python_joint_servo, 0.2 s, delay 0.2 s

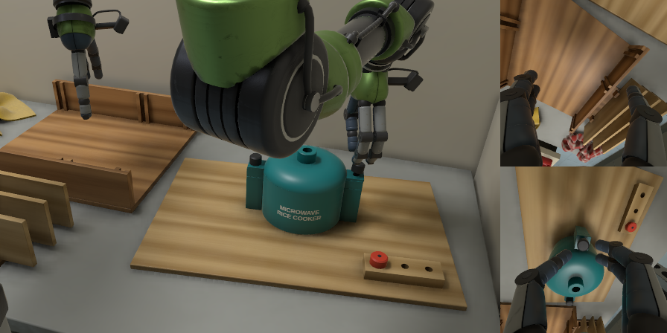R joints 38 4 91 23 -71 135, 447 -468 946, -12 0 -99, -99 -7 12, 34, tips 0 -26 145, 12 25 146, -12 25 146. L joints -21 42 40 18 -112 29, 600 -12 986, 8 -2 -100, -99 -11 -7, 126, tips 0 75 145, 12 -74 147, -12 -74 147. Torso joints 816. Base. Camera -244 -228 1340, 85 -8 -52, -7 -100 3
right.servo_j([0.662, 0.070, 1.585, 0.398, -1.234, 2.362])
right.gripper.move(0.034)
right.move_thumb(0.000, -0.026, 0.145)
right.move_index(0.012, 0.025, 0.146)
right.move_middle(-0.012, 0.025, 0.146)
left.servo_j([-0.366, 0.728, 0.696, 0.318, -1.962, 0.508])
left.gripper.move(0.126)
left.move_thumb(0.000, 0.075, 0.145)
left.move_index(0.012, -0.074, 0.147)
left.move_middle(-0.012, -0.074, 0.147)
torso.move(0.816)
base.move(0.000, 0.000, 0.000)

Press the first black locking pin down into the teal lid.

right.servo_j([0.664, 0.074, 1.526, 0.407, -1.183, 2.337])
right.gripper.move(0.025)
right.move_thumb(0.000, -0.022, 0.145)
right.move_index(0.012, 0.020, 0.146)
right.move_middle(-0.012, 0.021, 0.146)
left.servo_j([-0.367, 0.729, 0.695, 0.318, -1.962, 0.508])
